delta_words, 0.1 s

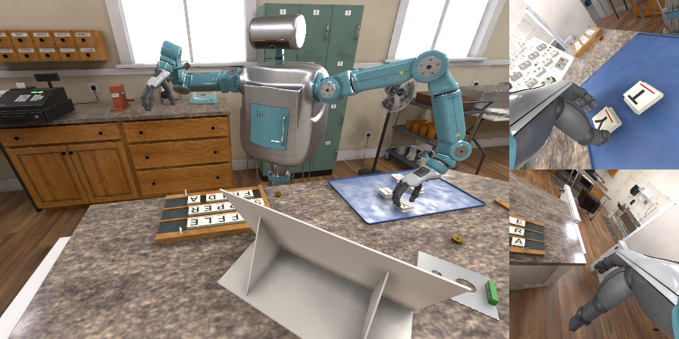R -390 228 983, 0 100 0, -58 0 -82, 96, tips 15 -12 123, 21 106 124, 4 106 125. L 539 505 690, -3 100 0, 96 3 26, 51, tips 15 -14 124, 21 -80 125, 4 -80 125. Base. Camera 542, 0 48 88, 100 1 0

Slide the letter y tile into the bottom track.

R right 0 L down 14 away 1 tipaway 0 close 7t500496500i500504500m500504500 B500500500
